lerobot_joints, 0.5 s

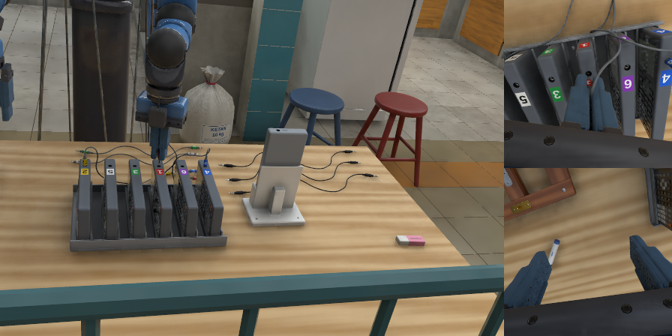R joints -11 33 80 0 -112 11, 606 -117 244, 0 0 -100, 0 100 0, 94. L joints -2 10 94 0 -104 -10, 494 198 129, -1 0 -100, 21 98 0, 6. Torso joints 802. Camera 1520 210 685, -86 16 -48, 10 98 14
{"right_j1.pos": -10.7, "right_j2.pos": 32.7, "right_j3.pos": 79.8, "right_j4.pos": 0.0, "right_j5.pos": -112.5, "right_j6.pos": 10.7, "right_grip.pos": 100, "left_j1.pos": -2.5, "left_j2.pos": 9.8, "left_j3.pos": 93.7, "left_j4.pos": -0.2, "left_j5.pos": -103.7, "left_j6.pos": -9.8, "left_grip.pos": 7, "t1.pos": 802.3}

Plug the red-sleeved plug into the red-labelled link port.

{"right_j1.pos": -10.7, "right_j2.pos": 32.7, "right_j3.pos": 79.8, "right_j4.pos": 0.0, "right_j5.pos": -112.5, "right_j6.pos": 10.7, "right_grip.pos": 100, "left_j1.pos": -2.5, "left_j2.pos": 9.5, "left_j3.pos": 91.7, "left_j4.pos": -0.2, "left_j5.pos": -101.5, "left_j6.pos": -9.8, "left_grip.pos": 0, "t1.pos": 802.3}
